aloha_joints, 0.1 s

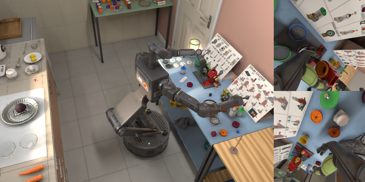R joints 87 74 -87 66 -42 84 -88, 502 -401 140, 24 97 -6, 2 -7 -100, 46, tips 15 16 125, 24 77 125, 6 77 125, -10 40 66, -21 39 60. L joints 77 5 -66 42 111 -65 93, 615 -117 116, -21 -98 -2, -33 5 94, 76, tips 15 -1 124, 24 -92 126, 7 -93 125, -10 -42 58, -22 -41 54. Torso joints 263. Base. Camera -804 -1212 1569, 34 60 -72, 87 -49 0
[1.344, 0.090, -1.153, 0.740, 1.940, -1.135, 1.616, 0.79, 0.015, -0.001, 0.124, 0.024, -0.092, 0.126, 0.007, -0.093, 0.125, -0.010, -0.042, 0.058, -0.022, -0.041, 0.054, 1.524, 1.283, -1.515, 1.150, -0.728, 1.466, -1.529, 0.48, 0.015, 0.016, 0.125, 0.024, 0.077, 0.125, 0.006, 0.077, 0.125, -0.010, 0.040, 0.066, -0.021, 0.039, 0.060, 0.263, 0.000, 0.000, 0.000]

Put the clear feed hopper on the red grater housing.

[1.350, 0.117, -1.140, 0.742, 1.941, -1.166, 1.577, 0.74, 0.015, -0.004, 0.125, 0.024, -0.089, 0.126, 0.007, -0.090, 0.125, -0.010, -0.041, 0.064, -0.021, -0.040, 0.058, 1.554, 1.424, -1.478, 1.236, -0.788, 1.474, -1.592, 0.48, 0.015, 0.016, 0.125, 0.024, 0.077, 0.125, 0.006, 0.077, 0.125, -0.010, 0.040, 0.066, -0.021, 0.039, 0.060, 0.263, 0.000, 0.000, 0.000]
